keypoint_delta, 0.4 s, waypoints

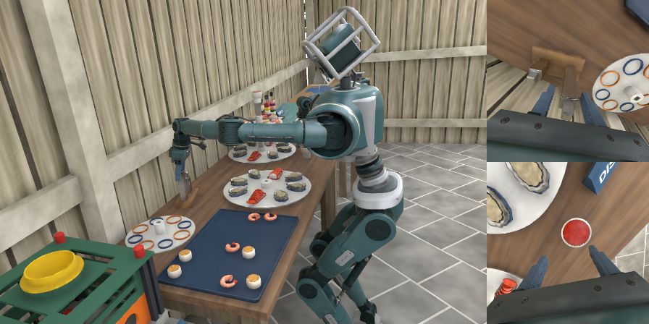R 257 577 1740, -1 100 -1, 92 2 39, 78. L -313 530 1349, -21 98 2, -10 0 -100, 49. Base. Camera 1446, -4 35 94, 99 10 0

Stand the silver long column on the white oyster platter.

R500500500 L500505499500500502500500502
